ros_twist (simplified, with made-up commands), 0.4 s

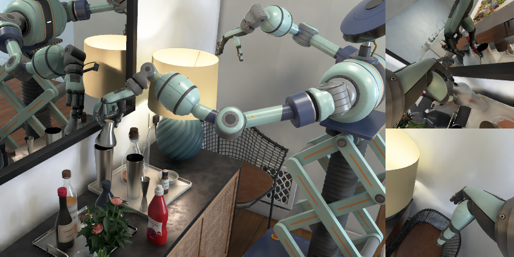R 592 5 396, 0 0 -100, 100 0 0, 96, tips 15 -12 123, 21 106 124, 4 106 125, -13 107 122. L 648 654 258, -1 23 -97, -56 -81 -18, 28, tips 16 -24 124, 24 -66 125, 5 -67 125, -10 -43 56. Camera -317 1546 862, 52 -75 -42, -80 -60 8

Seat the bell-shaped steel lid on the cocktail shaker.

right_twist: {linear: {x: 0.000, y: 0.000, z: 0.000}, angular: {x: 0.00, y: 0.00, z: 0.00}}
right_gripper: {position: 0.096}
right_thumb: {thumb_x: 0.000, thumb_y: 0.000, thumb_z: 0.000}
right_index: {index_x: 0.000, index_y: 0.000, index_z: 0.000}
right_middle: {middle_x: 0.000, middle_y: 0.000, middle_z: 0.000}
right_ring: {ring_x: 0.000, ring_y: 0.000, ring_z: 0.000}
left_twist: {linear: {x: 0.002, y: 0.021, z: -0.018}, angular: {x: -0.04, y: 0.00, z: 0.01}}
left_gripper: {position: 0.013}
left_thumb: {thumb_x: 0.000, thumb_y: 0.000, thumb_z: 0.000}
left_index: {index_x: 0.000, index_y: 0.000, index_z: 0.000}
left_middle: {middle_x: 0.000, middle_y: 0.000, middle_z: 0.000}
left_ring: {ring_x: 0.000, ring_y: 0.000, ring_z: 0.000}
